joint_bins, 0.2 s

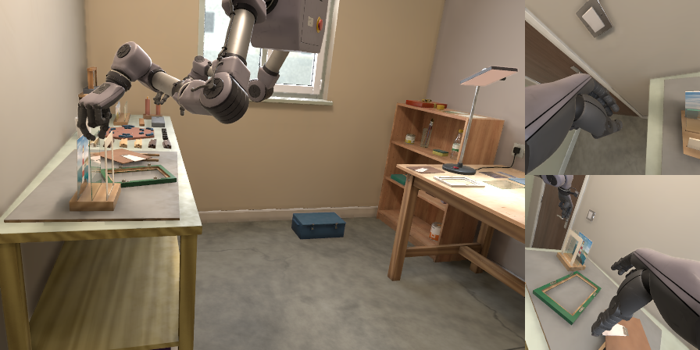R joints 23 9 86 69 -89 -57, 537 -133 262, -1 45 -89, 34 84 42, 96, tips 15 -12 123, 26 105 124, 5 106 125, -16 106 122, -40 102 103. L joints -19 36 125 -4 -102 88, 322 482 268, -1 0 -100, -24 -97 0, 15, tips 15 -31 125, 22 -62 125, 5 -62 125, -11 -40 67, -27 -37 60. Torso joints 768. Base. Camera -472 1235 496, 37 -88 -29, -91 -40 8

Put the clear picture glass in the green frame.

128 128 128 128 128 128 255 128 128 128 128 128 128 128 128 128 128 128 128 128 128 128 128 129 128 129 128 128 40 128 128 128 128 128 128 128 128 128 128 128 128 128 128 128 128 105 153 102
